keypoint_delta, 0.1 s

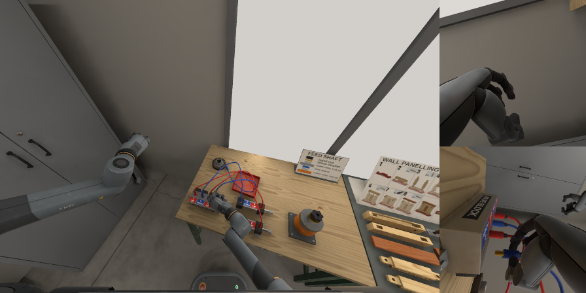R -19 760 378, -6 39 92, -95 -31 7, 2, tips 16 32 107, 25 55 109, 6 45 63, -14 43 56. L -380 453 466, -69 39 61, -59 19 -78, 14, tips 18 -25 108, 26 -68 109, 6 -44 75, -13 -40 67. Base. Camera 853, 0 71 70, 100 0 0

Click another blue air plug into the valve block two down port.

R500500500495498500504501499t503508496i500493496m500500500r500500500 L500500500498501496503499503t500500500i500500500m500500500r500500499 B500500500
